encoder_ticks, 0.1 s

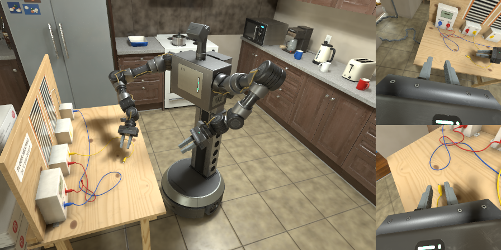R joints 73 29 -104 104 -10 -40 -89, 605 -32 84, 65 52 -56, 63 -78 1, 30. L joints -30 133 -16 135 29 -21 -80, 510 351 264, 77 -36 -52, -43 -90 0, 30. Torso joints 736. Base. Camera 1116 960 976, -60 -58 -56, -72 69 6
2877,2382,867,3236,1935,1598,1036,30,1701,3557,1861,3579,2383,1804,1138,30,736,0,0,2048

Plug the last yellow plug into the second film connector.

2853,2365,858,3196,1970,1629,997,30,1701,3557,1861,3580,2383,1803,1137,30,736,0,0,2048
